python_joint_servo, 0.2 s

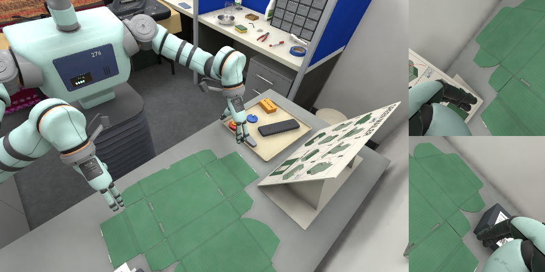R joints 69 46 -35 110 103 -133 113, 524 -140 996, -15 4 -99, 99 -7 -15, 81, tips 13 -10 103, 18 89 104, 3 90 105. L joints 61 46 -18 97 98 -129 74, 571 240 998, -18 2 -98, -98 13 18, 81, tips 13 10 103, 18 -89 104, 3 -89 105. Torso joints 213. Base. Camera 853 -134 1484, -48 45 -75, 65 76 3
right.servo_j([1.206, 0.800, -0.619, 1.923, 1.791, -2.325, 1.973])
right.gripper.move(0.081)
right.move_thumb(0.013, -0.010, 0.103)
right.move_index(0.018, 0.089, 0.104)
right.move_middle(0.003, 0.090, 0.105)
left.servo_j([1.061, 0.806, -0.306, 1.691, 1.712, -2.248, 1.298])
left.gripper.move(0.081)
left.move_thumb(0.013, 0.010, 0.103)
left.move_index(0.018, -0.089, 0.104)
left.move_middle(0.003, -0.089, 0.105)
torso.move(0.213)
base.move(0.000, 0.000, 0.000)

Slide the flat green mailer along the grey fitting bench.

right.servo_j([1.208, 0.800, -0.610, 1.920, 1.867, -2.428, 2.066])
